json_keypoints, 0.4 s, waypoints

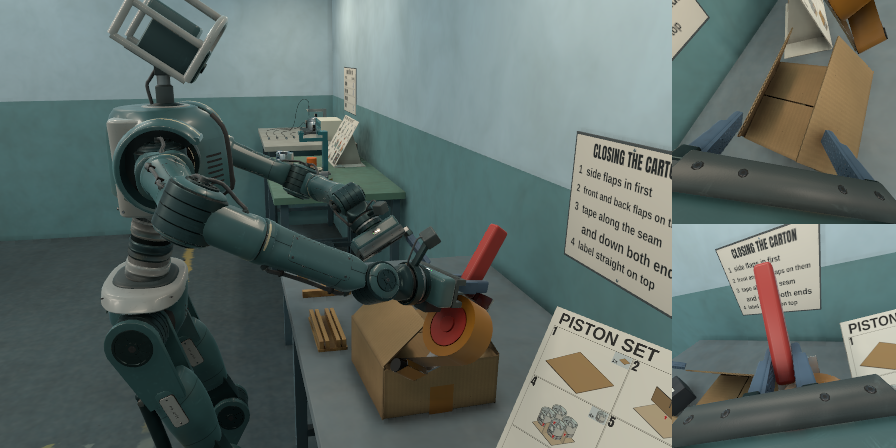R 587 -418 283, 91 35 -20, 37 -93 3, 22. L 522 -174 210, 49 -52 -69, -87 -28 -41, 110. Base. Camera 234 -1321 667, 12 95 -28, 99 -13 -1
{"right": {"points": [477.8, -460.8, 307.2, 579.7, -398.9, 282.5, 595.1, -437.9, 283.7]}, "left": {"points": [462.7, -111.4, 293.4, 465.4, -192.5, 183.8, 578.3, -156.0, 236.3]}, "base": [0.0, 0.0, 0.000]}

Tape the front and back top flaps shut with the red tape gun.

{"right": {"points": [465.9, -470.5, 266.8, 571.5, -412.6, 268.7, 579.5, -430.7, 271.8]}, "left": {"points": [500.1, -106.5, 279.0, 481.6, -190.0, 172.9, 602.1, -151.9, 200.9]}, "base": [0.0, 0.1, 0.000]}
